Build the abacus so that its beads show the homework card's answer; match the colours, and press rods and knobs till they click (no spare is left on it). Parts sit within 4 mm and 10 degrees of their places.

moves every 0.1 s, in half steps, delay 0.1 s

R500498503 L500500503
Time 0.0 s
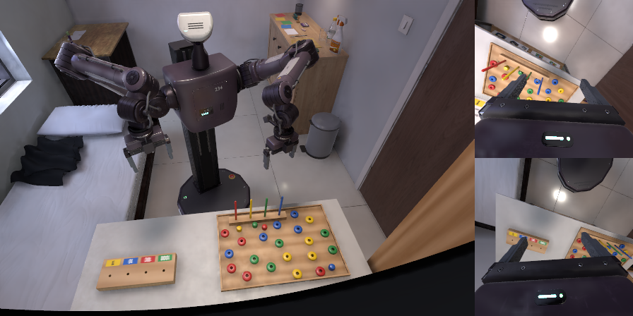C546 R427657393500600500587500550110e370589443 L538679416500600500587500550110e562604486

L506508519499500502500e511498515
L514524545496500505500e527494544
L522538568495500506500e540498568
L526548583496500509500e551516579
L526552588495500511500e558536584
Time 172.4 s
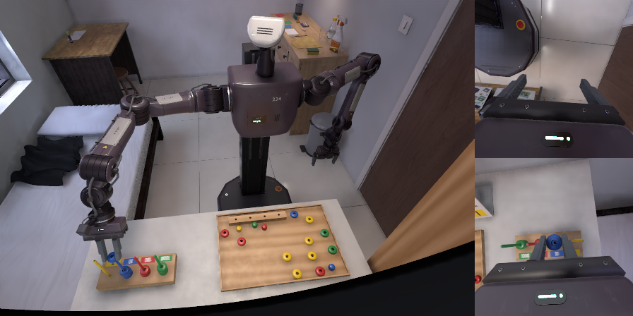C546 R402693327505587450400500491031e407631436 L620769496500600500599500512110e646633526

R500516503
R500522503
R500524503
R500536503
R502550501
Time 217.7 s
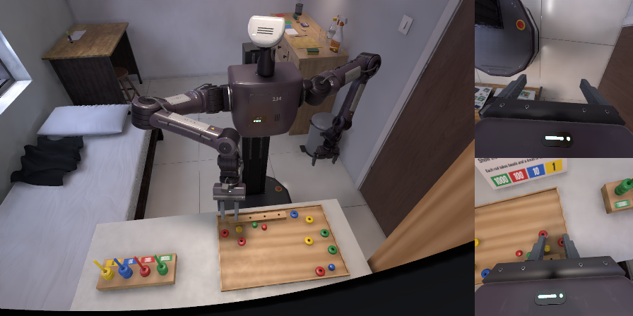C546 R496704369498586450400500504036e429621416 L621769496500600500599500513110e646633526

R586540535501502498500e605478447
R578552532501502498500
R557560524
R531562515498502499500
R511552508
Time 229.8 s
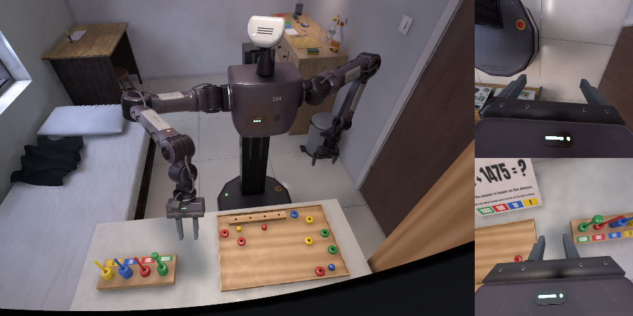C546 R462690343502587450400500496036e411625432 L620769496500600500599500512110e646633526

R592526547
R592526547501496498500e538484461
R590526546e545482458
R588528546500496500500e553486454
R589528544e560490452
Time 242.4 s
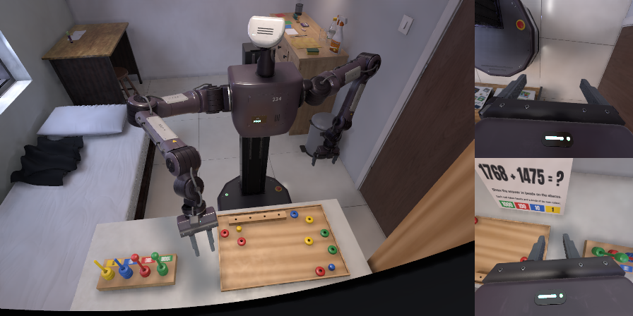C546 R476690331517586453406500466036e418624424 L620769496500600500599500512110e646633526

R605516505500488500500e553488457
R605516505500488500500e555496458
R603516505500486500500e559500459
R605516505498486499500e563500461
R605516505498486499500
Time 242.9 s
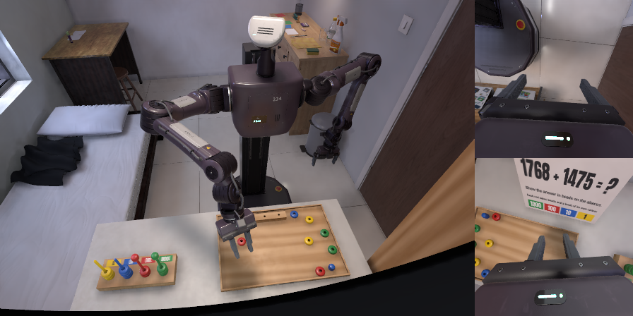C546 R506695332523587456411500454036e433622412 L621769496500600500599500512110e646633526

R604518506500486500500
R603516505500486500500
R603516505500486500500
R604516506498488499500
R603516505498488499500
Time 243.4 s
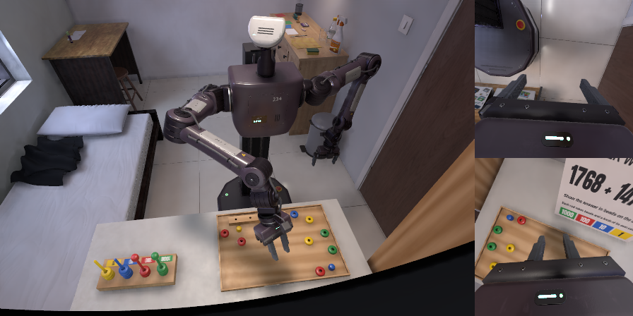C546 R538700333529587459418500442036e457624402 L621769496500600500599500512110e646633526

R603516505501486498500e588510487
R603516505501486498500
R603520505498486499500
R600524505498488499500
R594536504498488499500
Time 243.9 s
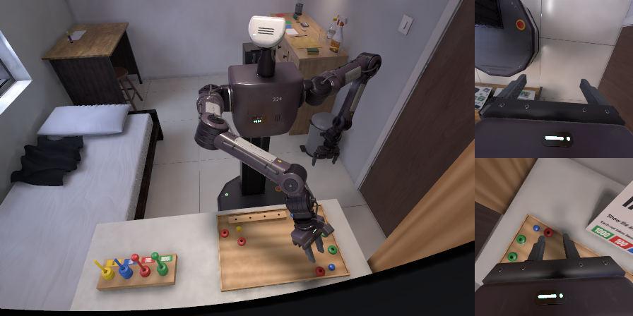C546 R568706334534587464426501432036e483629401 L621769496500600500599500512110e646633526

R585548505498488499500
R563558506498492499500
R535562503498496499500
R512550501
R500534500
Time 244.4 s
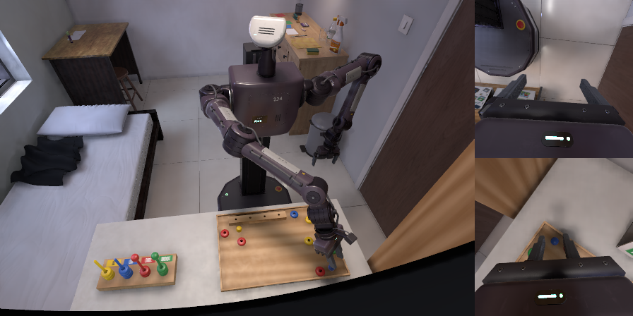C546 R583721335537587466431501428036e499640404 L621770496500600500599500512110e646633526

R497516500500500500500
R498504503
hold
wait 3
R496498502
R493498503
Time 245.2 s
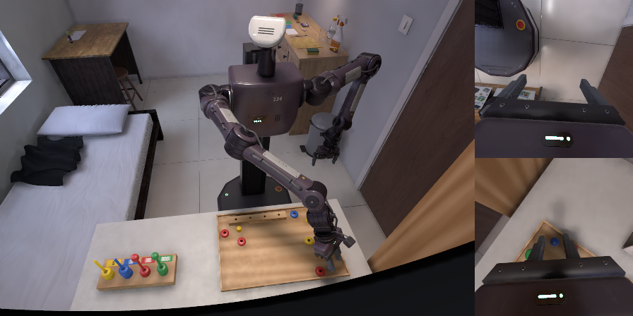C546 R583724335537587466431501428036e500643404 L621769496500600500599500513110e646633526

hold
hold
hold
R499518502499498502493
R499536502
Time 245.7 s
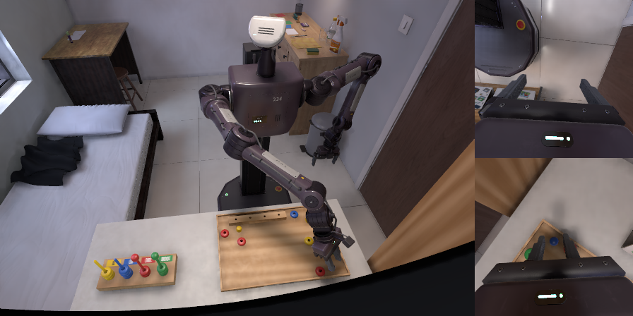C546 R582724335537587466431500428036e500644404 L621769496500600500599500512110e646633526

R499536502
R499526502
R498514503
hold
hold
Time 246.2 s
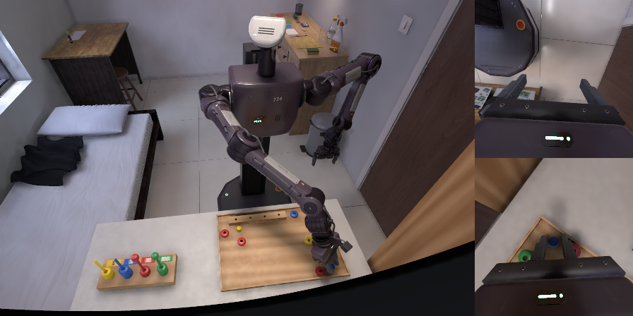C546 R583732335536587466432500427029e502648405 L621769496500600500599500512110e646633526

hold
hold
R496496502498500499471
hold
hold
hold
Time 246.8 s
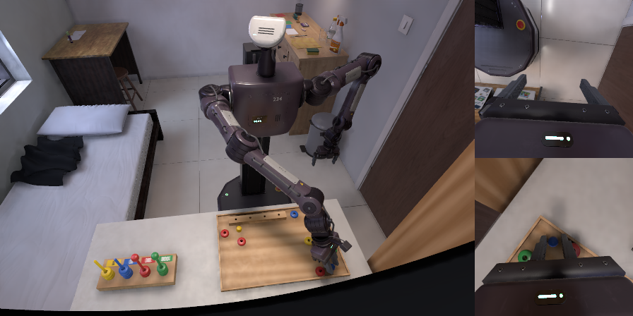C546 R582732335537586465432500427029e501648405 L621769496500600500599500512110e646633526

hold
hold
hold
hold
R493482503
R486454502500502500500
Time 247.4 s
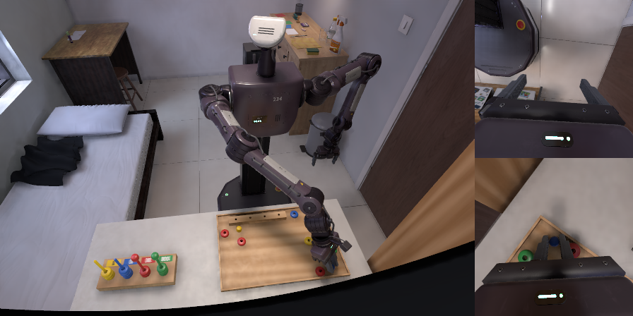C546 R582731335537586465432499427021e500647404 L621770496500600500599500512110e646633526

R466432500
R440428498502504501500
R418434497501506498500
R405448495501508498500
R397458495502508501500
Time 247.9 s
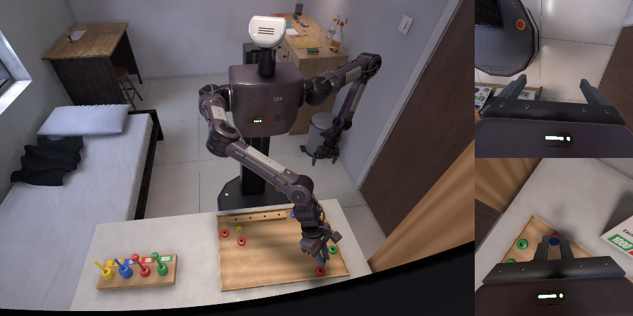C546 R568715334536586464429500430021e486636400 L621769496500600500599500512110e646633526

R396466497502508501500e417466502
R396470497500508500500
R395472495500508500500
R393472494500508500500
R395474495502508501500
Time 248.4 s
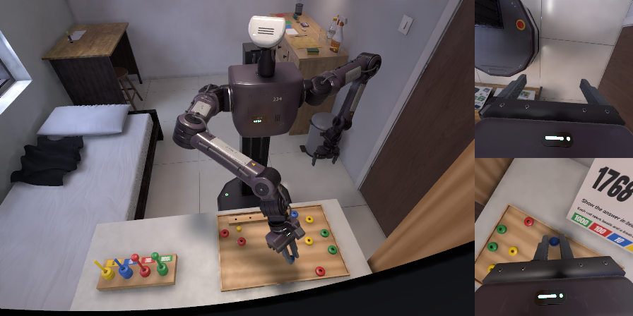C546 R540706332532586461423500436021e460627401 L621769497500600500599500513110e646633526

R395474495502508501500
R396472497500508500500
R395472495500508500500
R395472495500506500500e441486534
R396472497500508500500
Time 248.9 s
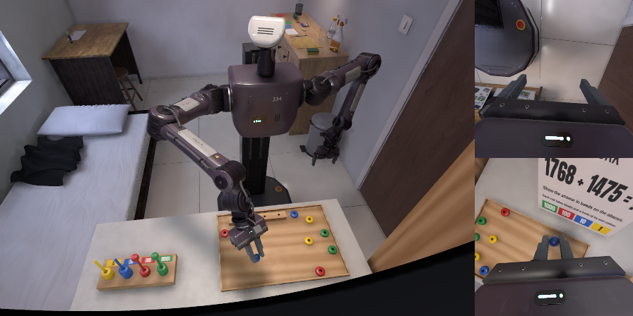C546 R508698330529586459419500442021e436623410 L621769496500600500599500513110e646633526

R397470495500508500500
R396472497500508500500
R395472495500508500500
R395472495500508500500
R396472494502508501500
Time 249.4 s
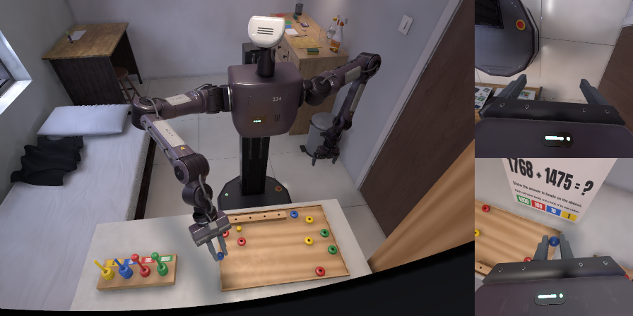C546 R479690328526586456414500448021e421623421 L620769496500600500599500513110e646633526

R396472494502508501500e473496530
R397472495500508500500e474498528
R396472497500508500500e478498526
R396472497500508500500
R396474497500508500500
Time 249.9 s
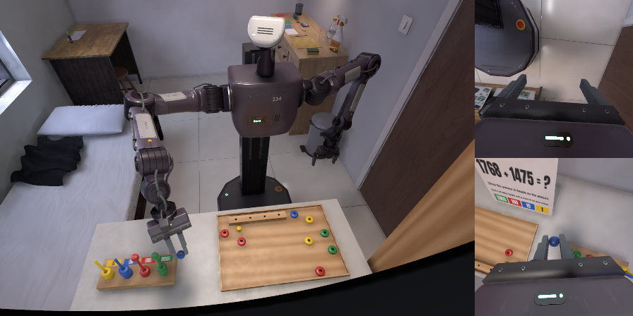C546 R451683326523587455411500455021e414623429 L620769496500600500599500512110e646634526

R395476495500510500500
R395480495499508502500
R395482495499508502500
R395490495500508500500
R395500495500510500500
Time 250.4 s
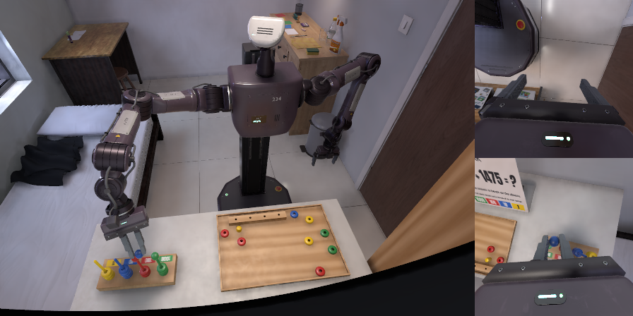C546 R424678324520586453408500461021e412623432 L620769496500600500599500512110e646633526

R405516495500508503500
R425532498499506502500e505520484
R451540499500504500500e502530484
R476536500e500520493
R493524503e497510500
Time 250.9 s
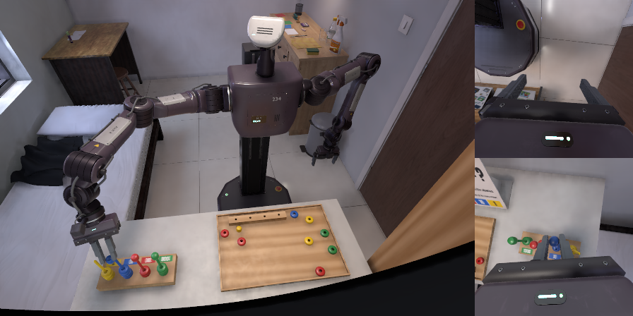C546 R404685323517587453406500467021e414627428 L620769496500600500599500513110e646633526

R500512503e496510502
R502510504
R500510503
R502506501
R502502501
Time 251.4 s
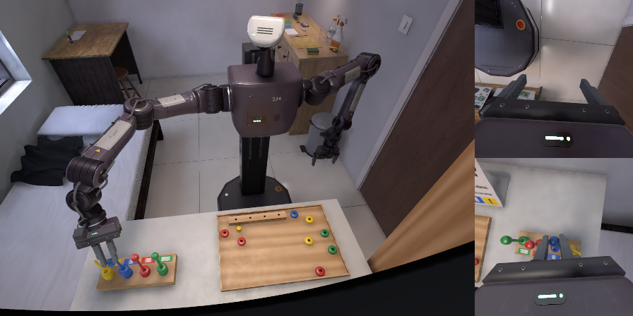C546 R403690323517587453406500467021e413629428 L620769496500600500599500513110e646633526

hold
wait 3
R503498502
R505498504
hold
hold
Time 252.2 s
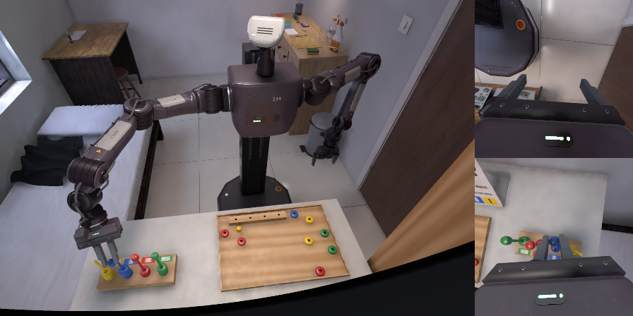C546 R404690323517587453406500467021e412629428 L620769496500600500599500512110e646633526

hold
R495502516
R491506530
R490510527
R495514516
R500516507
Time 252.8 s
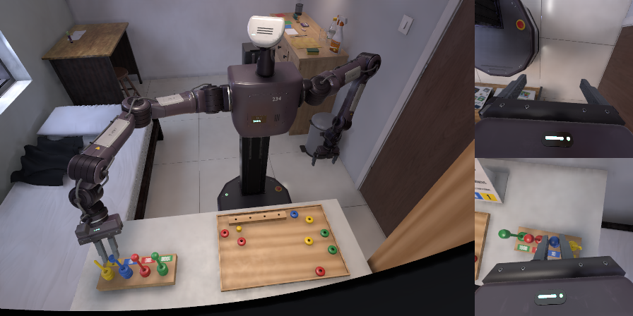C546 R402692327517586453406500467021e409631433 L620769497500600500599500512110e646633526

R502514501
hold
R500500503
hold
hold
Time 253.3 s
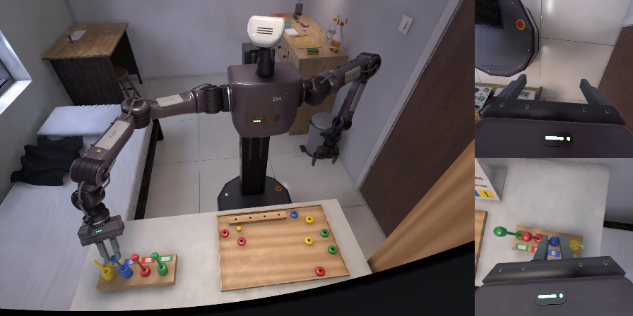C546 R402695327517587453406500467021e408632433 L620769496500600500599500512110e646633526

R502506501
R503512500
R503514500
R500518500
R500518500
